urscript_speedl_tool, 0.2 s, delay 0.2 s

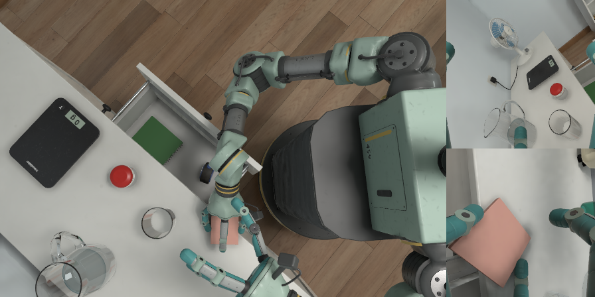R -11 915 -121, -6 61 -79, -89 -40 -24, 80, tips 0 -52 147, 37 21 146, -42 25 147. L -34 575 -87, -78 15 61, 63 26 73, 142, tips 0 82 147, 71 -41 147, -71 -41 147. Camera 1182, -1 99 12, 100 1 0

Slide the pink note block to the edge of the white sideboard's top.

speedl(in_tool([-0.002, 0.000, 0.001, 0.00, 0.00, 0.00]), a=5) # right
rq_move(144) # right
set_thumb([0.000, -0.009, -0.002]) # right
set_index([0.009, 0.000, -0.002]) # right
set_middle([-0.010, 0.000, 0.002]) # right
speedl(in_tool([0.000, 0.000, 0.000, 0.00, 0.00, 0.00]), a=5) # left
rq_move(0) # left
set_thumb([0.000, 0.000, 0.000]) # left
set_index([0.000, 0.000, 0.000]) # left
set_middle([0.000, 0.000, 0.000]) # left
